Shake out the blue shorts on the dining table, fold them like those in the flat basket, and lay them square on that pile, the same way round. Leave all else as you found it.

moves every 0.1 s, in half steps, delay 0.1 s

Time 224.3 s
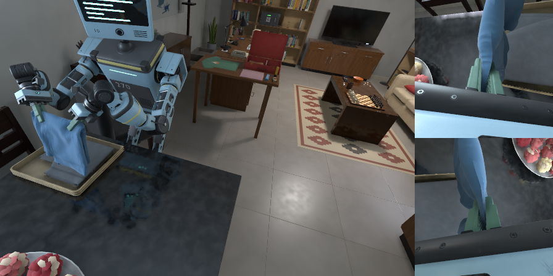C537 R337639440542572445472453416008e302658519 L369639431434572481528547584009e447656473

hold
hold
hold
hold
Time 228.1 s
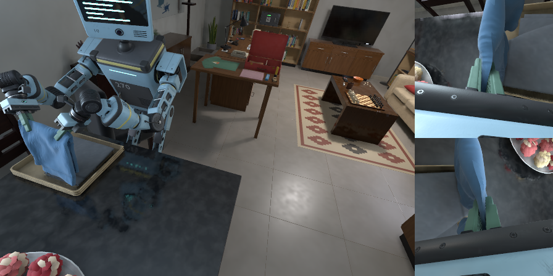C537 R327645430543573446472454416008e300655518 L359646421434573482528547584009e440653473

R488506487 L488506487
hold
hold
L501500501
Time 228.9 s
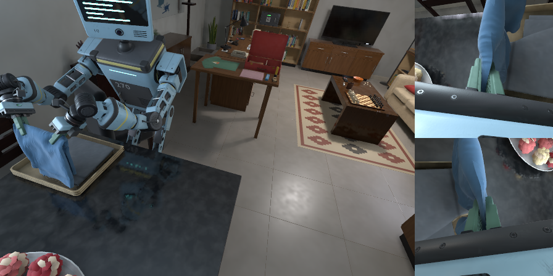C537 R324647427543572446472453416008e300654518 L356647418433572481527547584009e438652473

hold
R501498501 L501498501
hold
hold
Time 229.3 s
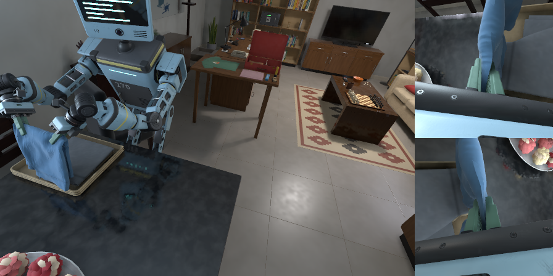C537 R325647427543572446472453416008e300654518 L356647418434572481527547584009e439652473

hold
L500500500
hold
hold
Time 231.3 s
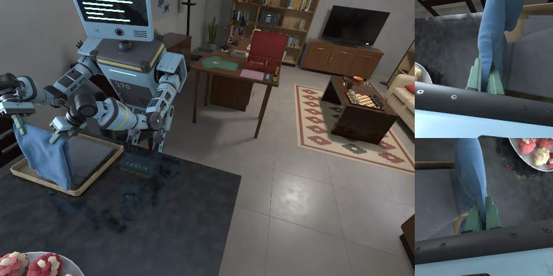C537 R325647427543572446472453416008e300654518 L356647418433572481527547584009e439652473

R502524511 L502524511e502524511
R504530513 L502530511
R502528511 L502528511
R502528511 L505526511
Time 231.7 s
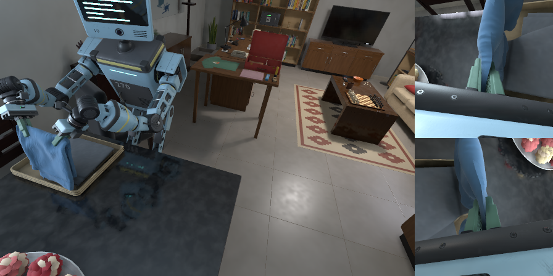C537 R325651429543572446472453416008e300658520 L356652420433572481527547584009e439656474

R504528513 L504528513500502500500
R504528519 L505528517
R505528523 L508528523501500499500
R506528527 L508528526
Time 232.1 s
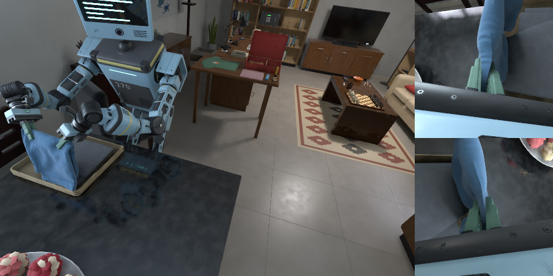C537 R326658432543572446472453416008e299663524 L357658423433572482528547584009e442661477

R508528526 L508526526
R506526524503500500500 L508526526503500500500
R506526524e504526521 L508528526e508528517
R506528527 L506528524501500499500e506528519
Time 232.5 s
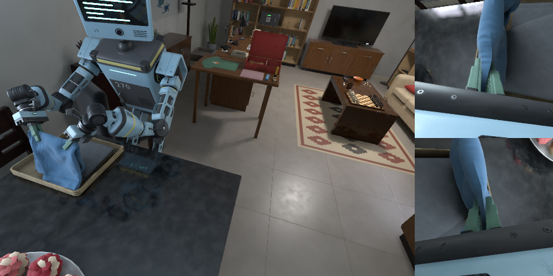C537 R327664438542573446472454416008e298669529 L359664429434573482528546584009e445667480

R508528526503498497500 L506528524501500499500
R505526526 L508528526
R506528524501500499500 L509528524503500500500
R508528526 L508528526
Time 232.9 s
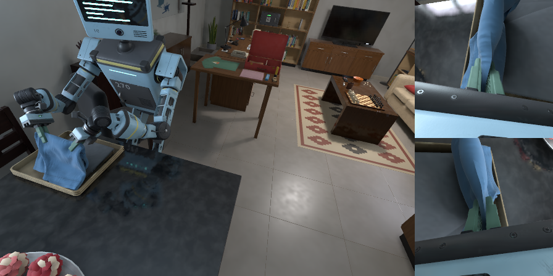C537 R329670443544573448473455415008e299674535 L360670435434573483528545585009e448673484

R508528526503500500500 L508528526501500499500
R505526526 L508526526503500497500
R505524526 L506524524
R505526526503500497500 L508526526
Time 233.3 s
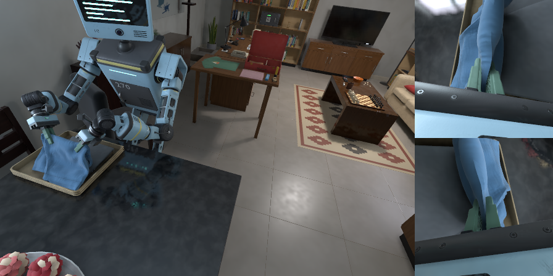C537 R331676449543574448472456414008e298679540 L362676440434574484528544585009e451677488

R506526524504500499500e506520524 L508526526503500500500
R506524524 L508524526504500499500
R506524527503500500500 L506524524
R506524527 L506526524501500499500e508520523
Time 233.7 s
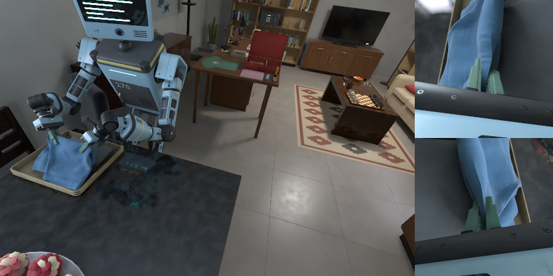C537 R332682454544574449472458414008e299683546 L364682446434574485528542586009e454681492

R506524524503500497500 L508526526501500499500
R506524524 L508524526504500499500
R508524526503500500500 L509524524
R506526527503500500500 L508524526
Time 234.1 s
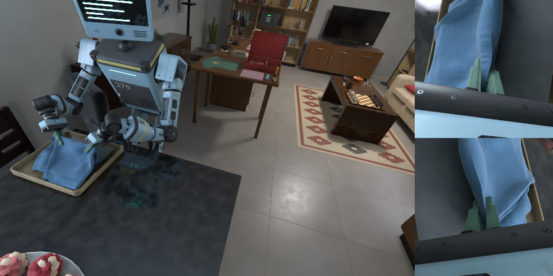C537 R333687460545575451472459413008e299686552 L365687452435575486529541587009e456685496

R506524527 L508524526501500499500
R505518526501500499500 L508520526503500497500
R505514526504500499500 L508516526
R506512527e505510523 L508516526
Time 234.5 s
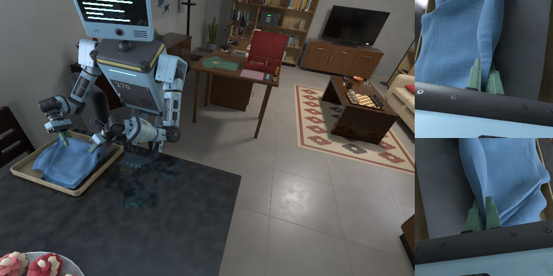C537 R335692466545575451472460413008e299689558 L367692457435575487529540587009e459688501

R506512527 L508512526503500500500
R506512527 L508514529504500499500
R505512526503500500500 L508516529
R504510516 L506514519e502508514
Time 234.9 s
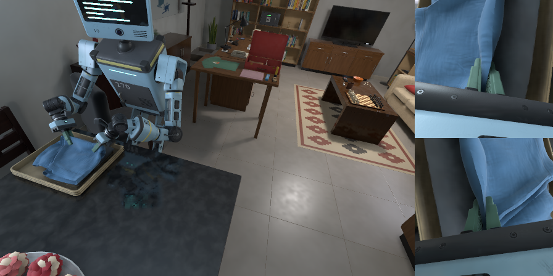C537 R336695471545575452472461412009e300691564 L368694462435575487528539587009e462690504

R503506509
L501508504
hold
hold
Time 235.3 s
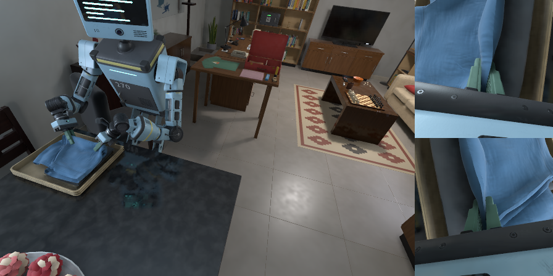C537 R337695473545576452471461412009e299691566 L369695464435575487528540587010e462691506

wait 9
R503502506504500499500 L503506509506502495500
R504498510 L505504514
R504496513504500499500 L505504517507500496500
R505496511504500499540 L504504516507500496540
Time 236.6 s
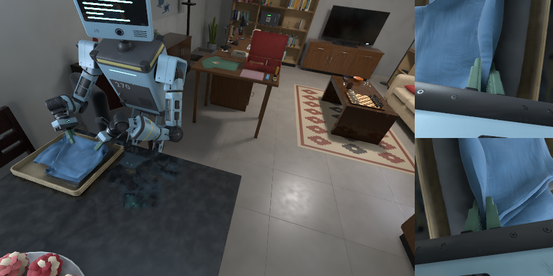C537 R337695475545576453471462412009e299691566 L369694466436576488529538588009e462691506

R504496510501500499540 L502500514504502496540
R503494509501500499540 L502496511503502497540
R501494507501500499532 L504492507501500499527
R501494507500500500540 L504494507501500499537
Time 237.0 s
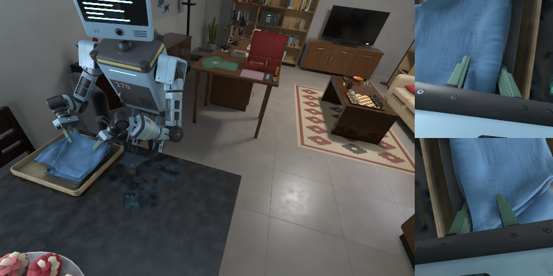C537 R338694477545576454471464412050e299691567 L370694469437577490530535589054e462691506

R501494510500500500527 L504494510500500500500
R501494513 L505492511
R501494516 L507494513
R501492516 L505494514
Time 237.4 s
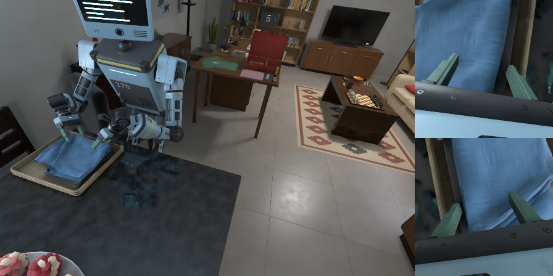C537 R338692479546576454471464412084e299691568 L371692471437577490530536589084e463692507

R501492513 L504494513
R502494514e504504507 L505492511
R501494516 L507492513
R502494514 L507494513
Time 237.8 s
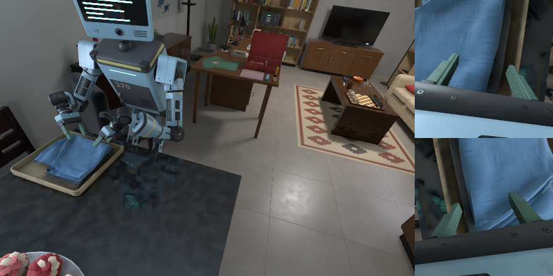C537 R339691483546576454471464412084e298692570 L372691474437577490530536589084e464692507

hold
R500500503 L500500503
hold
hold
R489472494499500501526 L506472489500500500526
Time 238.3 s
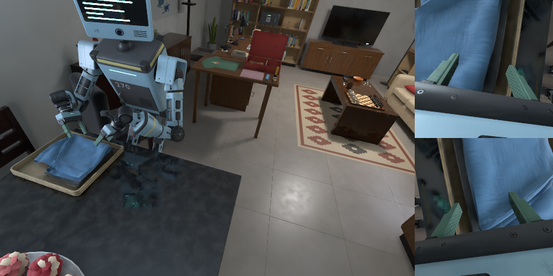C537 R339690484546576454471464411084e298692571 L373690475437577490530535589084e465692508

R476444489 L512444478499500501500e487484471
R471436486 L515434472497498503500e485480467
R472438485 L514436474e487478463
R474446472501500499500e463460452 L507446463503500500500e489468450
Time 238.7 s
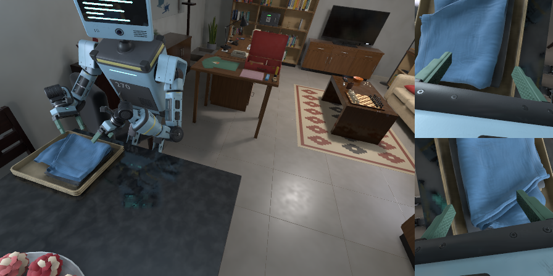C537 R335680482545576453471463412110e295688565 L375681471436576489529537588110e463689503

R472454458504500499500e462452448 L499456452506500497500e496454438
R469460452507500499500e468452445 L495458445507500499500e493450440
R472460452509500497500e466446449 L495458445507500499500e486454450
R473460454507500496500e473448451 L495460447507500499500e493448449
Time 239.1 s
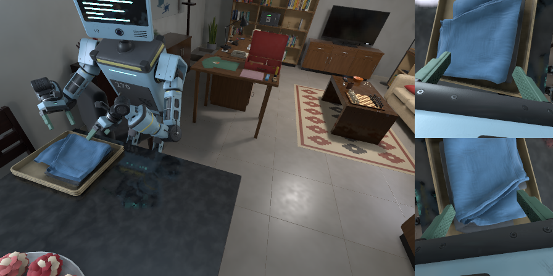C537 R328670474545577456471466411110e287679553 L375670461437577492529533590110e461680491

R472458452506500497500e477446453 L495458447507500499500e495444450
R472458452507498499500e479442457 L496460446509500497500
R470458454506500497500e487446454 L496460446509500497500
R470460454507500496500e493448457 L495460447507500499500e491442462
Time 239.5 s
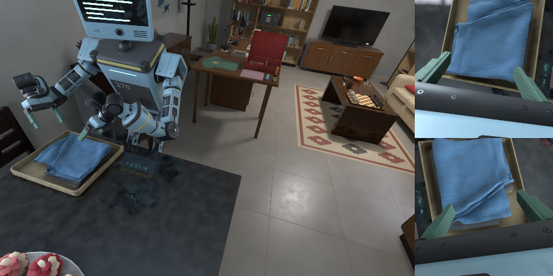C537 R322661464547579461470472409110e282666543 L374661450439579497530527591110e458669480

R473460454509500497500e490440460 L493458446506500497500e496436460
R472456452507500499500e494438459 L496456443506500497500
R470462454507500499500 L496462449507500499500
R473460454506500497500 L495460447507500499500
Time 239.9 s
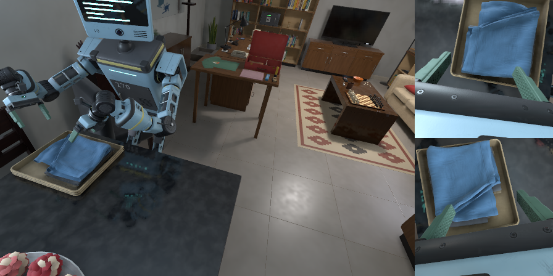C537 R315652453549580466470478407110e280653533 L373652437440580501531521593110e455656472

R473458454506500497500e504432463 L495458447507500499500
R472458452507500499500e507424463 L495460447506500497500
R472462455507500499500 L495462450506500497500
R485478473 L497476470
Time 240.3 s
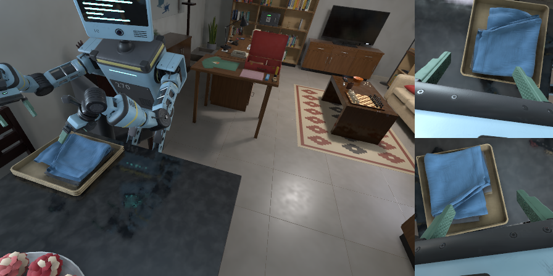C537 R309642443550581470470484406110e282639524 L372643426442581506531516594110e449643468

L499492490
R499500501
L500500500
hold
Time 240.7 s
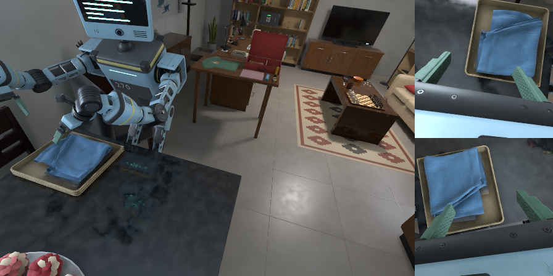C537 R307639440551581472470486406110e284634521 L372640422442581507531514594110e446637466

hold
R501502499 L501502499
L500502497
R500502500
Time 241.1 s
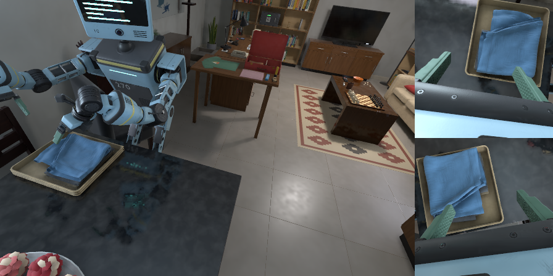C537 R307639439551581471470486406110e284634521 L372640421442581507531514594110e446638467

hold
hold
hold
hold
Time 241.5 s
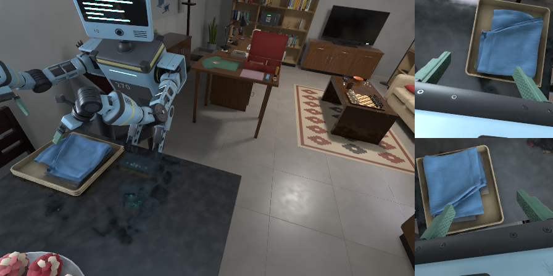C537 R307640439551581471470486406110e284634521 L372640421442581507531514594110e446637467

hold
hold
hold
hold
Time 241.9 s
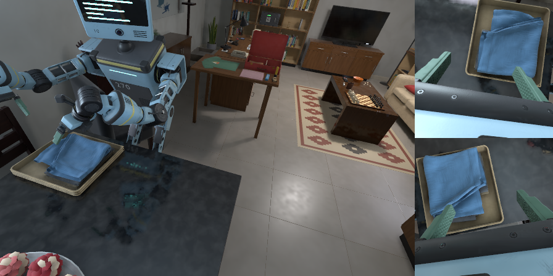C537 R307640439551581471470486406110e284634521 L372640421442581507531514594110e446637467

done
